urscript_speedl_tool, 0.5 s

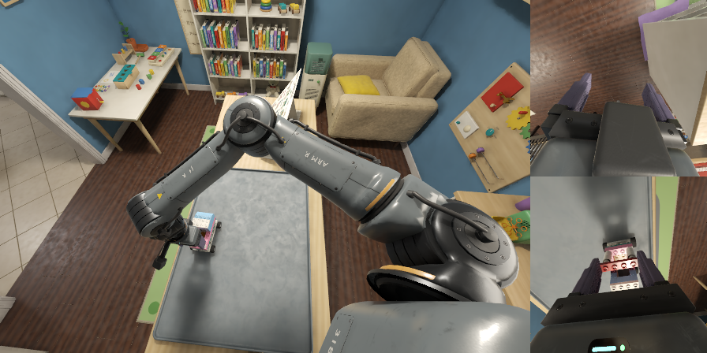R -248 685 166, 0 100 0, -99 0 13, 63. L -390 733 -542, 0 100 0, 58 0 82, 94. Base. Head -55 58. Camera 830, 0 85 53, 100 0 0

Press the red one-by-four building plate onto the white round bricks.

speedl(in_tool([0.001, -0.001, 0.011, -0.02, -0.03, 0.00]), a=5) # right
rq_move(111) # right
speedl(in_tool([0.000, 0.000, 0.000, 0.00, 0.00, 0.00]), a=5) # left
rq_move(0) # left
set_base([0.000, 0.000, 0.000])
set_head([0.00, 0.00])
